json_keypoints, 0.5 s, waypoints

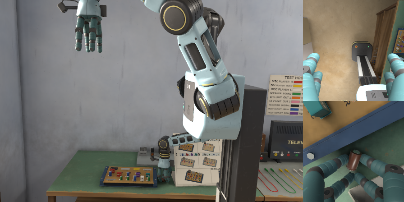R 152 -380 21, -4 2 -100, -47 -88 0, 16, tips 19 -15 130, 19 17 131, -19 8 131, -19 -4 131. L 460 181 729, 0 0 -100, 0 -100 0, 112, tips 19 66 131, 19 -66 131, -19 -66 131, -19 66 131. Base. Camera 308 956 702, -5 -98 -17, -100 4 3
{"right": {"points": [156.2, -382.6, 140.5, 159.9, -364.6, 20.5, 143.2, -396.1, 20.6], "thumb": [18.7, -14.5, 130.5], "index": [18.6, 17.3, 130.8], "middle": [-18.6, 7.7, 130.8], "ring": [-18.6, -4.3, 130.6]}, "left": {"points": [460.6, 181.2, 849.5, 460.4, 115.4, 729.4, 460.3, 247.1, 729.5], "thumb": [18.6, 66.1, 131.0], "index": [18.6, -66.1, 131.0], "middle": [-18.6, -66.1, 131.0], "ring": [-18.6, 66.1, 131.0]}, "base": [0.0, 0.0, 0.000]}

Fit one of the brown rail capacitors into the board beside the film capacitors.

{"right": {"points": [166.2, -394.0, 200.9, 164.9, -382.8, 81.0, 157.9, -402.6, 81.0], "thumb": [18.7, -10.3, 129.1], "index": [18.6, 10.1, 128.1], "middle": [-18.6, 0.4, 127.7], "ring": [-18.6, 3.2, 126.9]}, "left": {"points": [460.3, 181.6, 849.5, 460.3, 115.8, 729.5, 460.2, 247.5, 729.5]}, "base": [0.4, 0.0, 0.000]}
